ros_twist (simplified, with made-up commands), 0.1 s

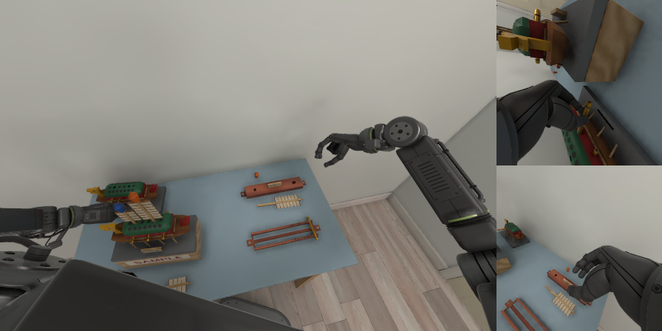R 550 -98 326, -32 38 -87, 77 64 0, 22, tips 13 22 104, 20 57 106, 5 57 105, -8 33 56, -18 33 50. L 306 565 106, 51 27 -82, -32 94 12, 0, tips 13 -31 104, 14 -47 105, 6 -38 53, -8 -36 47, -18 -35 43. Base. Head 15 52. Camera 126 21 788, 59 15 -79, 25 -97 0

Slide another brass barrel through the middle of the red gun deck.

right_twist: {linear: {x: 0.000, y: 0.000, z: 0.000}, angular: {x: 0.00, y: 0.00, z: 0.00}}
right_gripper: {position: 0.022}
right_thumb: {thumb_x: 0.000, thumb_y: 0.000, thumb_z: 0.000}
right_index: {index_x: 0.000, index_y: 0.000, index_z: 0.000}
right_middle: {middle_x: 0.000, middle_y: 0.000, middle_z: 0.000}
right_ring: {ring_x: 0.000, ring_y: 0.000, ring_z: 0.000}
right_little: {little_x: 0.000, little_y: 0.000, little_z: 0.000}
left_twist: {linear: {x: 0.013, y: 0.003, z: -0.059}, angular: {x: 0.03, y: 0.11, z: -0.03}}
left_gripper: {position: 0.000}
left_thumb: {thumb_x: 0.000, thumb_y: 0.000, thumb_z: 0.000}
left_index: {index_x: 0.000, index_y: 0.000, index_z: 0.000}
left_middle: {middle_x: 0.000, middle_y: 0.000, middle_z: 0.000}
left_ring: {ring_x: 0.000, ring_y: 0.000, ring_z: 0.000}
left_little: {little_x: 0.000, little_y: 0.000, little_z: 0.000}
cmd_vel: {linear: {x: 0.000, y: 0.000}, angular: {z: 0.00}}
head: {pan: 0.00, tilt: 0.00}
